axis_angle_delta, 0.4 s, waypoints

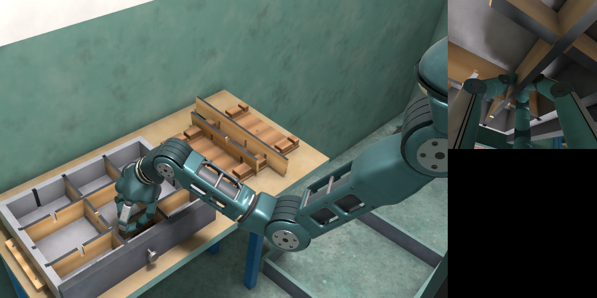R 621 -12 46, 20 27 -94, -83 55 -2, 2, tips 0 -15 153, 5 3 151, -5 3 151. Base. Camera 273 624 895, 16 -74 -65, -97 -25 5

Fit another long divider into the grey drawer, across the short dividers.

position: 0.0 0.0 -0.1; rotation: -0.48 0.66 -0.58 0.1; gripper: 0.0; thumb: 0.0 -0.1 0.0; index: -0.1 0.0 0.0; middle: 0.1 0.0 0.0
base: 0.0 0.0 0.0
